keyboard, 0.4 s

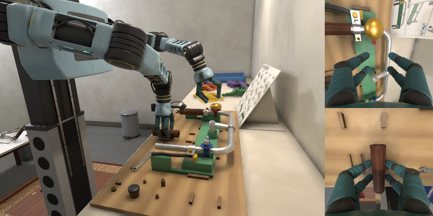R -6 320 780, 0 100 0, -31 0 -95, 27, tips 19 -22 131, 19 21 131, -19 21 131, -19 -21 131. L 209 203 877, 36 93 -12, 88 -37 -29, 40, tips 18 28 131, 19 -28 131, -19 -28 131, -19 28 131. Base. Camera 364, -2 26 96, 100 6 0

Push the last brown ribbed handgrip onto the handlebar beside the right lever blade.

R> a19 r6 s24 x1 L> x1
